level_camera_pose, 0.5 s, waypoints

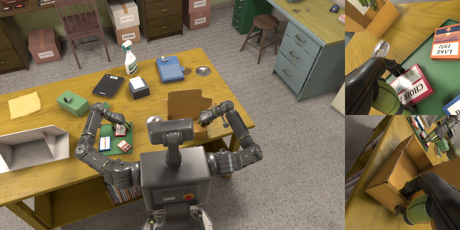R 159 1313 1034, -4 96 27, -99 -1 -11, 5, tips 15 36 124, 23 56 125, 7 56 125, -10 43 56, -22 41 51. L -369 1345 1036, 0 100 7, -100 0 -1, 79, tips 15 -1 125, 24 -95 126, 6 -94 125, -10 -40 65, -21 -39 59. Base. Camera 2125, -2 76 65, 100 3 0
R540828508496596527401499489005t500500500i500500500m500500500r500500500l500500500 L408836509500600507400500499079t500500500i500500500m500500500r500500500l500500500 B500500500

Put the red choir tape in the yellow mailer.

R540828508496596527401499489000t501512496i499493498m499493497r500499500l501499501 L408837509500600507400500499078t500498499i500503500m500504500r500500501l500500501
